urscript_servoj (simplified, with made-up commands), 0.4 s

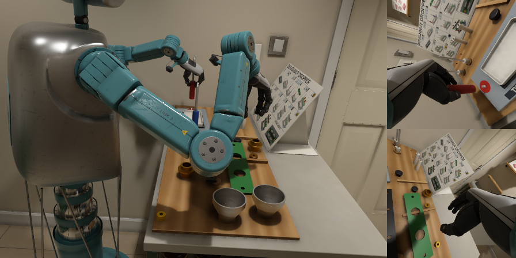R joints 51 49 -9 123 56 -110 29, 469 -321 224, -1 -1 -100, 100 8 -1, 42, tips 15 18 124, 21 75 125, 4 75 125. L joints 74 39 -60 107 36 -85 16, 586 210 152, 24 42 -88, -87 50 0, 17, tips 14 -28 124, 20 -60 126, 3 -61 126. Torso joints 300. Base. Camera -124 -943 532, 49 77 -41, 86 -51 7
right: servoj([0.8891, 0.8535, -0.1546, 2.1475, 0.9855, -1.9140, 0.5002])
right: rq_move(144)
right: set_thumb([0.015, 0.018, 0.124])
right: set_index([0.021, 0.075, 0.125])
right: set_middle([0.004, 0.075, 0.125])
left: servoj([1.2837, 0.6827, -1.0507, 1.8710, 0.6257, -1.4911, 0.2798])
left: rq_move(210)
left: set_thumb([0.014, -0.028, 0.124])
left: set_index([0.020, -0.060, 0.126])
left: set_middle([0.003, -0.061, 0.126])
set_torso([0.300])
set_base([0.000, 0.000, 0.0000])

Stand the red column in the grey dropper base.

right: rq_move(143)
right: set_middle([0.004, 0.076, 0.125])
left: servoj([1.2182, 0.6831, -1.0752, 1.8527, 0.5614, -1.4257, 0.2998])
left: rq_move(250)
left: set_thumb([0.017, -0.054, 0.115])
left: set_index([0.020, -0.043, 0.119])
left: set_middle([0.004, -0.052, 0.122])
set_base([0.000, 0.000, 0.0001])
